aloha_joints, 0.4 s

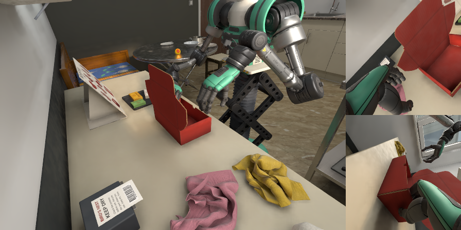R joints 26 20 -44 96 68 -42 -83, 468 88 845, 53 38 -76, -23 93 30, 5, tips 10 34 124, 21 53 126, 4 56 126, -12 61 122, -35 51 110. L joints -2 37 31 130 47 -95 3, 394 394 993, 0 1 -100, -100 1 0, 52, tips 15 -13 124, 21 -80 125, 4 -80 125, -12 -81 121, -27 -83 109. Torso joints 287. Base. Camera 644 862 1298, -19 -82 -54, -96 28 -8
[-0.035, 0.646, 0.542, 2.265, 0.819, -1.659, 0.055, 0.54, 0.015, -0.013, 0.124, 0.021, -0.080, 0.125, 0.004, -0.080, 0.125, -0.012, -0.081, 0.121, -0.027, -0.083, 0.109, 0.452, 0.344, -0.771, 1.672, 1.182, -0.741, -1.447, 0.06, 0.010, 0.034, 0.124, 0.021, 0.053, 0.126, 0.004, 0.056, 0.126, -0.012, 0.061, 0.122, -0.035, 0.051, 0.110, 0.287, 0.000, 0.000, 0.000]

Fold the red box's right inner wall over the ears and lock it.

[-0.036, 0.646, 0.541, 2.265, 0.819, -1.659, 0.055, 0.54, 0.015, -0.013, 0.124, 0.021, -0.081, 0.125, 0.004, -0.079, 0.125, -0.013, -0.081, 0.121, -0.027, -0.083, 0.109, 0.452, 0.343, -0.771, 1.670, 1.185, -0.742, -1.448, 0.13, 0.010, 0.031, 0.124, 0.021, 0.058, 0.126, 0.004, 0.059, 0.126, -0.012, 0.065, 0.122, -0.036, 0.055, 0.111, 0.287, 0.000, 0.000, 0.000]
